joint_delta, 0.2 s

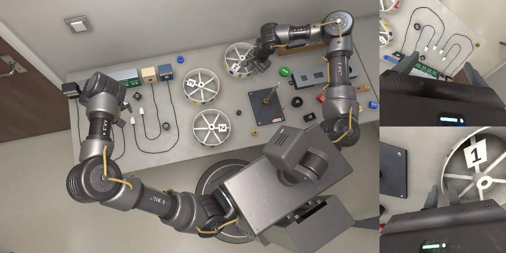R joints 100 40 -119 101 -66 3 -131, 518 -319 43, 0 0 -100, 98 18 0, 24. L joints 143 34 -136 92 -78 41 135, 521 366 345, 0 0 -100, 0 100 0, 110. Torso joints 755. Base. Camera 120 289 1269, 24 -14 -96, -51 -86 0

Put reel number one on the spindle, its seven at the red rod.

R500500500500500500500476 B500500500
